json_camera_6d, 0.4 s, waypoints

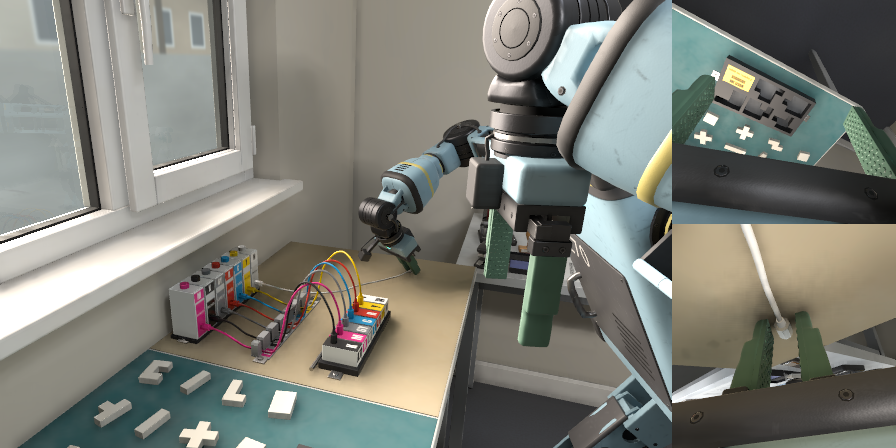R 198 114 1299, 47 67 57, -57 -26 78, 21. L 150 59 421, -2 95 31, -7 31 -95, 110. Base. Camera 526, 1 -95 -31
{"right": {"position": [0.198, 0.114, 1.299], "rotation": [-0.674, 0.694, -0.254, -0.566, -0.264, 0.781], "gripper": 0.021}, "left": {"position": [0.150, 0.059, 0.421], "rotation": [0.997, 0.038, -0.064, -0.073, 0.311, -0.948], "gripper": 0.110}, "base": [0.000, 0.000, 0.000]}

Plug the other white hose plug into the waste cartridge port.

{"right": {"position": [0.199, 0.115, 1.298], "rotation": [-0.674, 0.694, -0.254, -0.566, -0.265, 0.780], "gripper": 0.000}, "left": {"position": [0.150, 0.059, 0.421], "rotation": [0.997, 0.037, -0.064, -0.073, 0.311, -0.948], "gripper": 0.110}, "base": [0.000, 0.000, 0.000]}
